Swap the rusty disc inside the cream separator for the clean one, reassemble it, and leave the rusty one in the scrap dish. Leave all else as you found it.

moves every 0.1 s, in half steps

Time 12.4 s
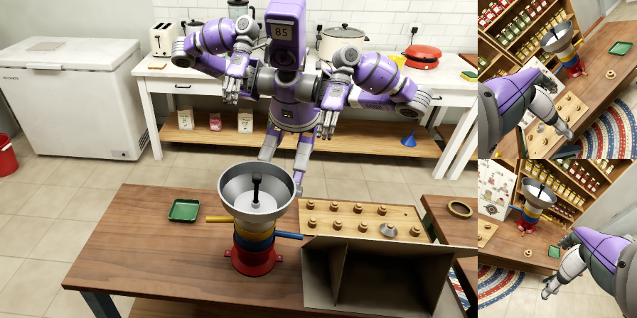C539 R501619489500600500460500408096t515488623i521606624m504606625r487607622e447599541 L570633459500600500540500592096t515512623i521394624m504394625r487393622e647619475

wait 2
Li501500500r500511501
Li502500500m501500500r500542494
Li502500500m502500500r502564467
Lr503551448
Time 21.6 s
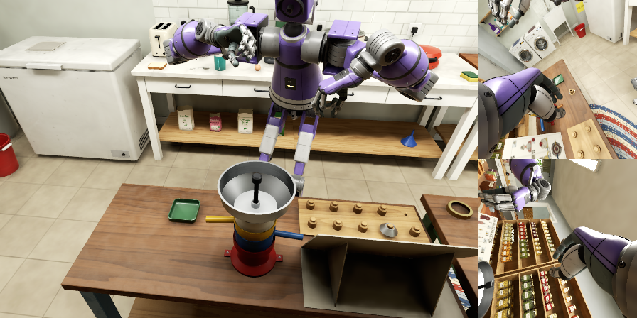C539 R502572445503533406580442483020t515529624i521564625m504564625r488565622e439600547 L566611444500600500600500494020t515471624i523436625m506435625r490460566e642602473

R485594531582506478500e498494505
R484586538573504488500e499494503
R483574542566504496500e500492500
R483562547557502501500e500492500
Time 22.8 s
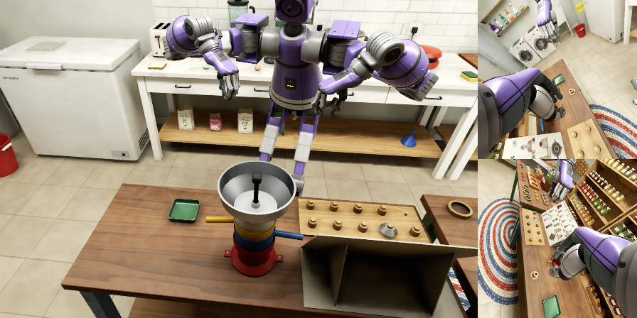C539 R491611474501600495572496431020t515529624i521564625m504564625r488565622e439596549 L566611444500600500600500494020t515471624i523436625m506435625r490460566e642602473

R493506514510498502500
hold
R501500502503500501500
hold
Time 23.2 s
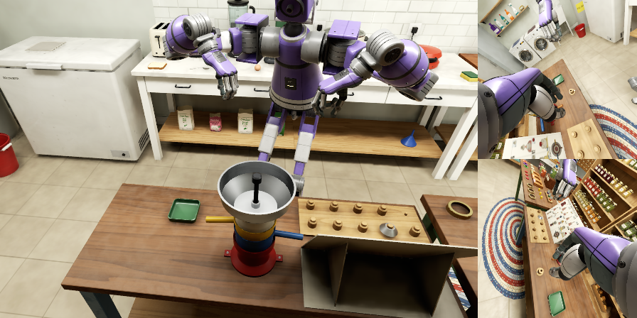C539 R490611476500600500573500431020t515529624i521564625m504564625r488565622e439596549 L566611444500600500600500494020t515471624i523436625m506435625r490460566e642602473

hold
hold
B503498502
B511493508
B521487516
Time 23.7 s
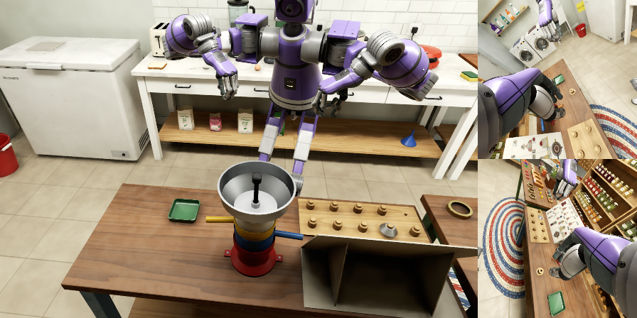C539 R490611475499600500573500432020t515529624i521564625m504564625r488565622e437596546 L566611443500600500600500495020t515471624i523436625m506435625r490460566e641602472

B531480523
B539475529
B545472534
B549470536
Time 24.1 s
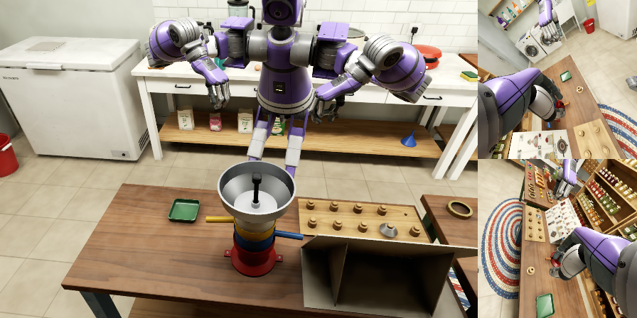C539 R482611458500600500579500438020t515529624i521564625m504564625r488565622e424596525 L561611433500600500600500504020t515471624i523436625m506435625r490460566e634602468

B552468538
B551468538
B550469538
B547471535
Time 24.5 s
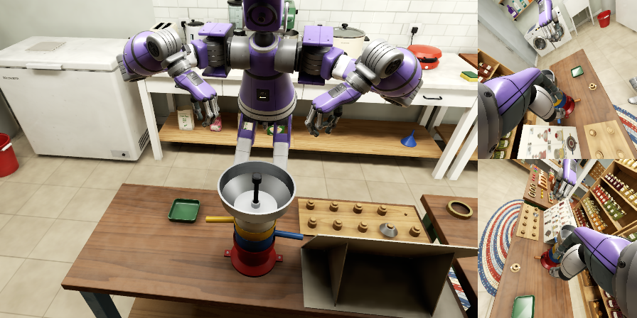C539 R475611437500600500585500447020t515529624i521564625m504564625r488565622e410596493 L556611419500600500599500514020t515471624i523436625m506435625r490460566e624602461

B541475531
B534479526
B525484519
B515490511
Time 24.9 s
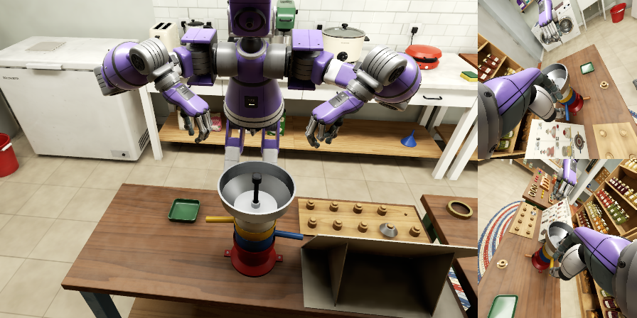C539 R471612416500600500589500455020t515529624i521564625m504564625r488565622e402596470 L553611406500600500597500523020t515471624i523436625m506435625r490460566e618602456

hold
hold
hold
R500500500
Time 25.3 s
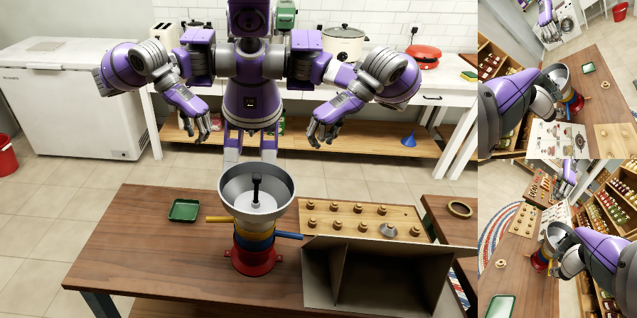C539 R472611415500600500590500456020t515529624i521564625m504564625r488565622e401596468 L554611406500600500597500524020t515471624i523436625m506435625r490460566e618602456

hold
hold
hold
hold
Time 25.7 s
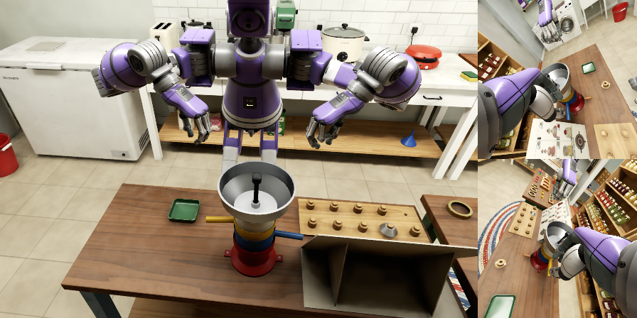C539 R471611415500600500590500456020t515529624i521564625m504564625r488565622e401596468 L553611406500600500597500524020t515471624i523436625m506435625r490460566e618602456

E501509
E504532
E507561
E510582
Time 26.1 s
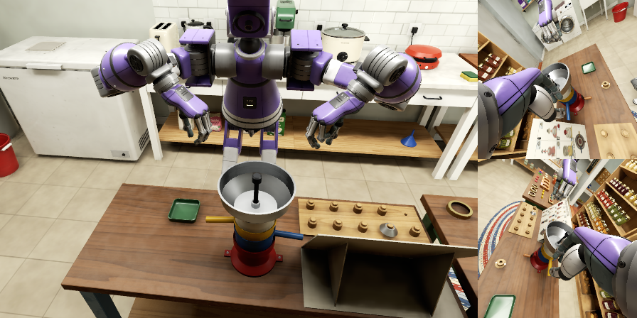C539 R471611415500600500590500456020t515529624i521564625m504564625r488565622e401596468 L553611406500600500597500524020t515471624i523436625m506435625r490460566e618602456

E510582
E507560
hold
hold
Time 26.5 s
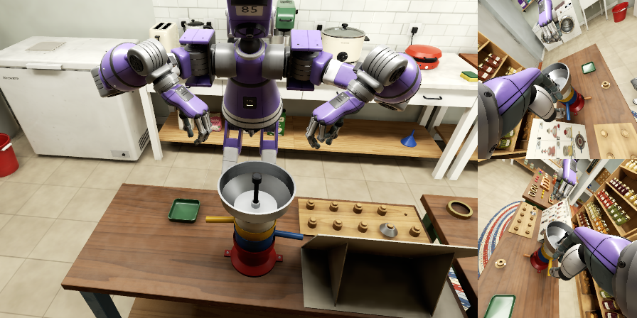C539 R471611415500600500590500456020t515529624i521564625m504564625r488565622e401596468 L553611406500600500597500524020t515471624i523436625m506435625r490460566e618602456

hold
hold
hold
hold
R509506483500494496500 L489506485500506504500
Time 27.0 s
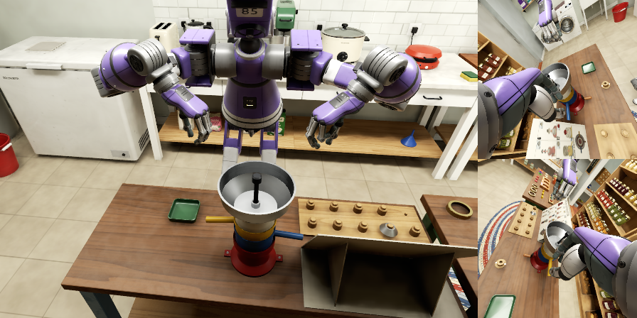C539 R471611415500600500590500456020t515529624i521564625m504564625r488565622e401596468 L553611406500600500597500524020t515471624i523436625m506435625r490460566e618602456

R518514465498486492500 L476514469500514508500
R527524442497478490500 L463524450499522510500
R534528430497472488500 L452528441499526512500
R538530426495470486500 L448532435499528514500
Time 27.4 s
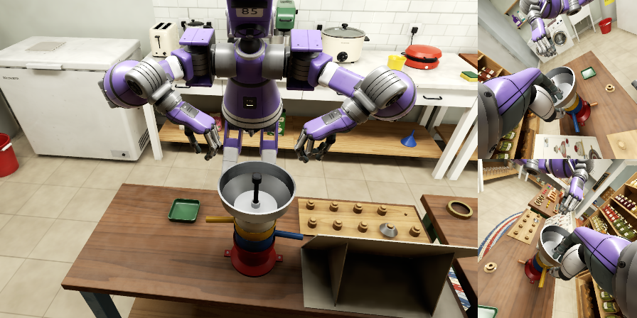C539 R479617401509600499596491473020t515529624i521564625m504564625r488565622e409600460 L544616394491600501599509506020t515471624i523436625m506435625r490460566e609605447

R538532428495472484500 L450534437497528516500
R532540440495476488500 L459540450497522512500
R525546456496482492500 L468548468498514508500
R519548477498490496500 L477548483498508504500
